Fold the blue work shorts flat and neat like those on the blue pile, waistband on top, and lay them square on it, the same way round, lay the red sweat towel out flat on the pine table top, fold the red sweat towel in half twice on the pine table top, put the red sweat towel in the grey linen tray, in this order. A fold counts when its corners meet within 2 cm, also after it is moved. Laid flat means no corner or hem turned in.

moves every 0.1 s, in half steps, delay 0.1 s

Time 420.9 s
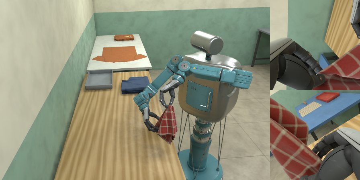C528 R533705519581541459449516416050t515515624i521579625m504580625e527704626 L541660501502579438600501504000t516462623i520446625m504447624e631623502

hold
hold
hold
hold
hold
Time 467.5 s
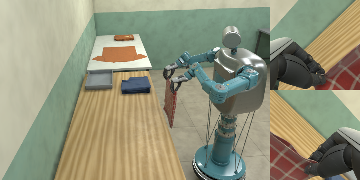C528 R561689651479598498403479492000t515538626i520552626m504552626e606683718 L565689596479598498597521507000t515463626i522450626m504452626e617657527

hold
hold
hold
hold
R496506500 L496504500
R492510500 L492510498
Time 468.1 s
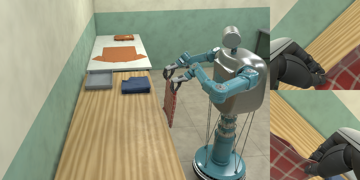C528 R561689651479598498403479492000t515538626i520552626m504552626e606683718 L565689596479598498597521507000t515463626i522450626m504452626e617657527

R482508500 L484510498
R474504500 L474506498
R466502498 L466504498
R460502497 L460502495e496494506
R460502497 L460502495
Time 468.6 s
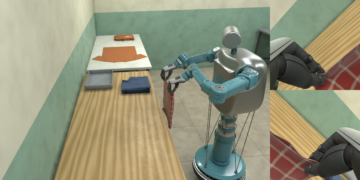C528 R555691651479598498403479492000t515538626i520552626m504552626e606683717 L559691595479598498598521507000t515463626i522450626m504452626e616658529

R460504497 L460502497
R460504497500500500500 L462504498
R462504498 L462504496
R464502498 L462504496
R464504498 L464504498500500500500
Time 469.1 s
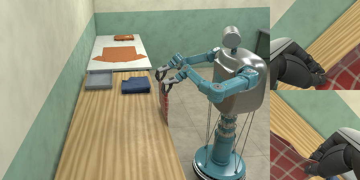C528 R544692650479598498402479492000t515538626i520552626m504552626e604681714 L548691595479598498598521507000t515463626i522450626m504452626e614658531

R464506498 L464506498
R466506498 L466506498
R470506500 L470506498
R474506500e494490494 L474506496
R476506498 L476506498
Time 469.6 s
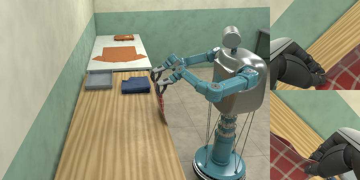C528 R535694650479598498402479492000t515538626i520552626m504552626e603680711 L539693594480598498598521507000t515463626i522450626m504452626e612659535

R476506500 L478508498
R478510500 L478510498
R480510500 L480510498
R482510498 L482508498e496498508
R484508498 L484508498e496498508
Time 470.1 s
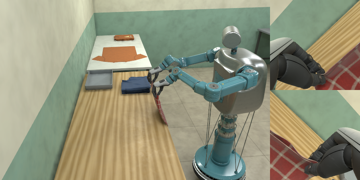C528 R529696649479598498402479492000t515538626i520552626m504552626e602680709 L533695594479598498598521507000t515463626i522450626m504452626e611660537

R486508500 L486508498e498498504
R488508500 L488510498e498500504
R488508500 L488508500e498504506
R490508500 L488508500
R490508500 L490508498
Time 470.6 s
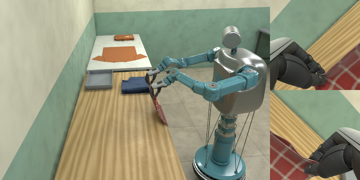C528 R525698649479598498403479492000t515538626i520552626m504552626e601680707 L529698593479598498598521507000t515463626i522450626m504452626e610661539

R492506500 L492506498
L496504500
hold
R500500500
hold
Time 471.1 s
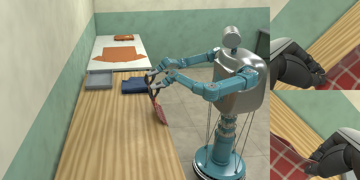C528 R524700649479598498403479492000t515538626i520552626m504552626e601680707 L528699593479598498598521507000t515463626i522450626m504452626e610661540

hold
hold
hold
L502498498
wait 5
R494502500500500498500 L496502500500500498500
R490504500 L490504500
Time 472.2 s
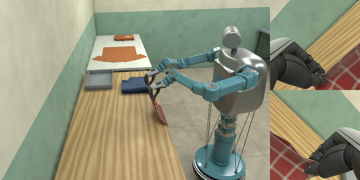C528 R524700649480598498402480492000t515538626i520552626m504552626e601680706 L528699593480598498598520507000t515463626i522450626m504452626e610661540

R486504500500500496500 L484504498500500498500
R484504500 L484506498500500496500
R480506500502500498500 L482506498500500496500
R480508500502500498500 L480506498
R480508500 L478508498
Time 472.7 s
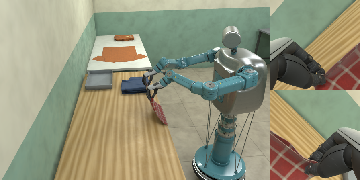C528 R519702648482598499402482492000t515538626i520552626m504552626e600678702 L523700593482598499598518507000t515463626i522450626m504452626e609661543

R480508498 L480510498
R480508498 L482510498500500500500
R482508500 L484508498
R486508500 L486506500
R490506500 L490506500
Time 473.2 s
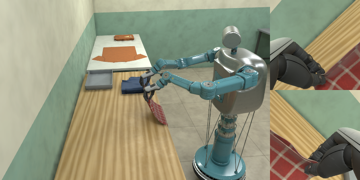C528 R514704648483598499402483492000t515538626i520552626m504552626e599677699 L519703592483598499598517507000t515463626i522450626m504452626e607662547

L494504498
R498500500
hold
hold
hold
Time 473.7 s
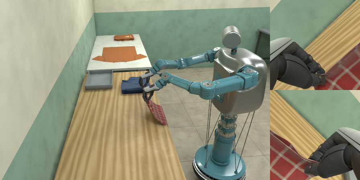C528 R514704648482598499402482492000t515538626i520552626m504552626e599677698 L518703592482598499598518508000t515463626i522450626m504452626e607663548

hold
R496500502 L496500500
R492500500500500498500 L492500500500500498500
R488500500 L488500500
R484500498500500498500 L484500498500500498500
R484500498 L482500498500500498500
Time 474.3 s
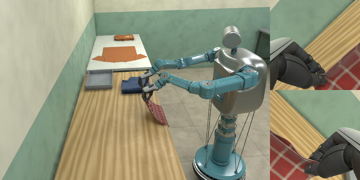C528 R512704648483599499402483492000t515538626i520552626m504552626e598676696 L516703592484599499598516508000t515463626i522450626m504452626e606662551

R482500500500500498500 L482500498500500498500
R482502500 L484502498
R484502500500500498500 L484502498500500498500
R488500498500500498500 L486502498
R490500500 L490500500
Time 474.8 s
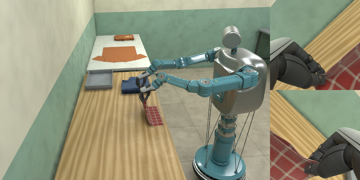C528 R507705647486599499401485492000t515538626i520552626m504552626e597672691 L511704592486599499599514508000t515463626i522450626m504452626e605661556

L494500498
R498500500
hold
hold
hold
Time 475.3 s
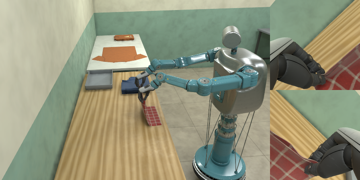C528 R506705647486599499401486492000t515537626i520552626m504552626e597672690 L510704592486599499599514508000t515463626i522450626m504452626e605661557

hold
hold
hold
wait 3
R496504500500500502500 L498504500
R494508500500500504500 L496510500498500504500
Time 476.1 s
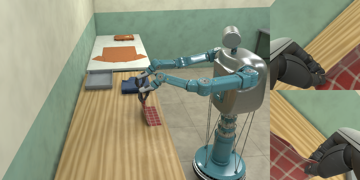C528 R506705647485599499401485492000t515537626i520552626m504552626e597672690 L510704592486599499599514508000t515463626i522450626m504452626e605662557

R494512500500500504500 L496512500498500506500
R492514500500500504500 L496514500500500506500
R492514500500500506500 L498516500500500506500
R494516500500500506500 L498518500500500506500
R496518500500500504500 L500518500
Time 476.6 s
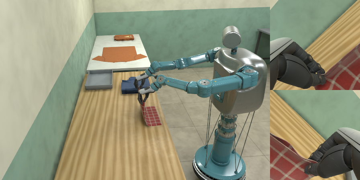C528 R504709647481598499402481492000t515537626i520552626m504552626e598674690 L509708592480598499598520508000t515463626i522450626m504452626e606665556

R498520500500500504500 L502520498500500502500
R500524500 L504522498500500504500
R502526502500500502500 L506524500e502508490
R502524502500500504500 L510522500498500502500
R506522502 L512518500498500502500
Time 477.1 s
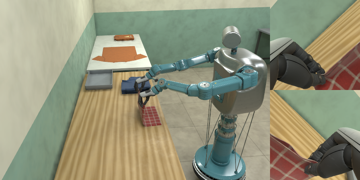C528 R504715647478598499403478492000t515537626i520552626m504552626e599679690 L510714592478597498597523508000t515463626i522450626m504452626e606667554

R512518500500500502500 L518516500500500502500
R518518502500500504500 L524514500500500504500
R524516502498500504500e512520532 L528514502500500504500
R528514502498500504500 L528514502500500504500
R528514504500500504500 L526512500500500504500
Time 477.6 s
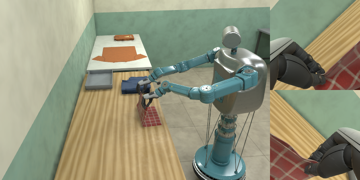C528 R509719647474597498404474493000t515538626i520552626m504552626e601684697 L516718592474597498596526508000t515463626i522450626m504452626e609671548

R526516504500500504500 L526514500500500504500
R524512502500500506500 L524514500498500504500
R526512502500500506500 L524514502498500506500
R526514502500500506500 L524514502500500506500
R522514502500500506500 L524514502500500506500
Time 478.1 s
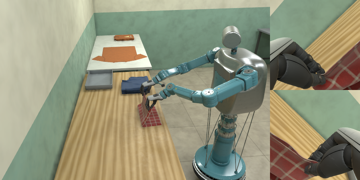C528 R516723648469595498405469493000t515538626i520552626m504552626e606691703 L523721593469595498595531507000t515463626i522450626m504452626e612675542

R522516502500500506500 L522516500500500506500
R522516502500500506500 L520516500500500506500e508508486
R518516502500500508500 L518514500498500506500
R514516502500500508500 L516514500498500508500
R512514502498500506500 L512516500500500508500
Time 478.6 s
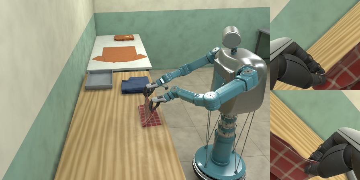C528 R521727649463593498408463493000t515538626i520552626m504552626e610696707 L528725593463593497592537507000t515463626i522450626m504452626e614678539

R510514500498500506500 L510514500500502506500
R508512500500500506500 L508512502500502506500
R506512500500500506500 L506512500500500506500
R504510500500500506500 L504510500500500506500
R504510500500500506500 L504510500498500504500
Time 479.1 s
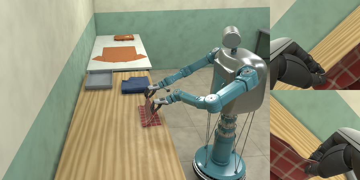C528 R523731648458591497410458493000t515538626i520552626m504552626e613699708 L530728593457590497590543507000t515463626i522450626m504452626e616682538

hold
R500502502
hold
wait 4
R498500502
hold
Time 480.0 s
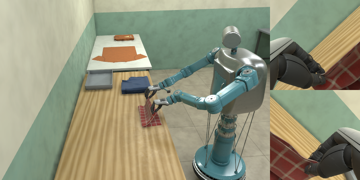C528 R523731649456590497410456493000t515538626i520552626m504552626e613700708 L530729593457590497590544506000t515463626i522450626m504452626e616682538

hold
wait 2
R494496500500500496500
R490494500500500494500 L498500500500500498500
R486494500500500492500 L496500500500500496500
R486496502500500492500 L496498500500500496500
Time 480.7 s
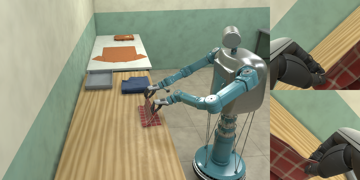C528 R521730649459591497409459493000t515538626i520552626m504552626e611698707 L530729593457590497590543506000t515463626i522450626m504452626e616682539

R488496502500500494500e486482494 L498498500500500496500
R490498502 L500502500
R494506502500500502500 L502508502500500502500
R496514502500500508500 L504516502500500504500
R500518502500500512500 L504520500500500508500
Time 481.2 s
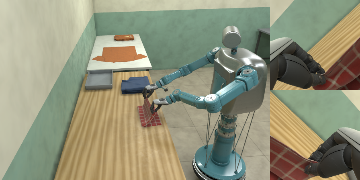C528 R518731649461592497408461493000t515538626i520552626m504552626e610697706 L529730594458591497591542507000t515463626i522450626m504452626e616683539

R504520502500500514500 L506520500498500510500
R506520502500500516500 L508522500498500512500
R510520502498500518500 L510520500500500514500
R514518504498500518500 L516520500500500516500
R518518504500500516500 L520518500498500516500e512520498
